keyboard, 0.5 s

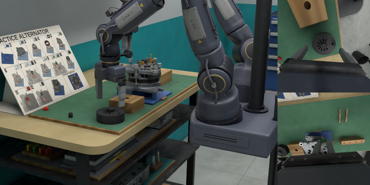R -47 363 1854, -1 100 0, 47 0 88, 19. L -93 461 1493, 0 100 0, 67 0 -75, 110. Base. Camera 547, 0 28 96, 100 -1 0

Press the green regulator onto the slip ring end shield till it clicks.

R> d34 f8 s66 q2 x19
